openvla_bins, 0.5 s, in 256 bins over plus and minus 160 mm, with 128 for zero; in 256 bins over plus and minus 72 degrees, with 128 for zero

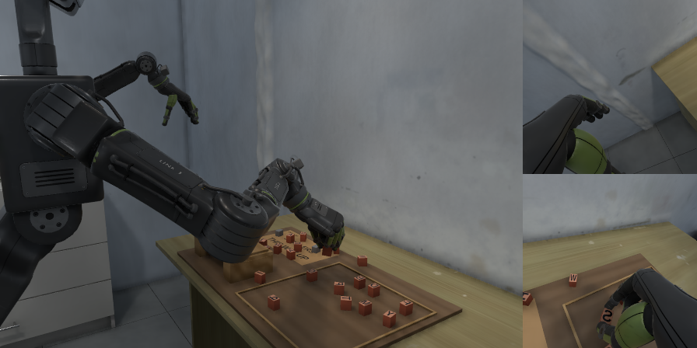R 160 171 982, 12 84 52, 94 8 -34, 8, tips 15 30 124, 15 62 125, 7 45 63, -10 42 56, -22 42 51. L -281 -182 1423, 1 98 20, -81 13 -58, 96, tips 15 12 123, 21 -106 124, 4 -106 125, -13 -107 122, -28 -104 102. Base. Camera 462, -1 -98 -20

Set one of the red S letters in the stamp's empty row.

36 109 153 127 76 123 0 128 128 128 128 128 128 128 128 128 128 128 128 128 128 128 128 128 128 128 128 128 255 128 128 128 128 128 128 128 128 128 128 128 128 128 128 128 128 128 128
